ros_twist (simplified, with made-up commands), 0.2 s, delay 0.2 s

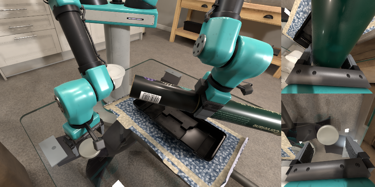R 708 4 64, 1 0 -100, 82 -57 0, 94. L 636 370 193, -16 -16 -97, 98 -11 -14, 72. Camera 975 165 502, -77 2 -63, -3 100 7

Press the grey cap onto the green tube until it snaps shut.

right_twist: {linear: {x: 0.000, y: 0.002, z: -0.088}, angular: {x: 0.00, y: 0.00, z: 0.00}}
right_gripper: {position: 0.094}
left_twist: {linear: {x: 0.000, y: 0.000, z: 0.000}, angular: {x: 0.00, y: 0.00, z: 0.00}}
left_gripper: {position: 0.063}
